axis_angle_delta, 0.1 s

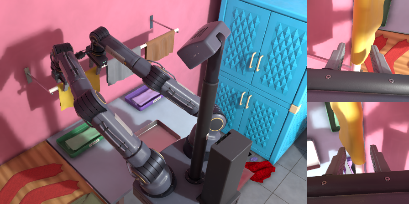R 619 50 487, 34 0 -94, 94 3 34, 44. L 614 235 487, 35 0 -94, -94 -3 -35, 46. Base. Camera -489 720 1351, 55 -53 -65, -69 -73 2

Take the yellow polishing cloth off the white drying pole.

right position: 0.0 0.0 0.0; rotation: 0.95 -0.30 -0.12 0.1; gripper: 4.2
left position: 0.0 0.0 0.0; gripper: 4.3
base: 0.0 0.0 0.0
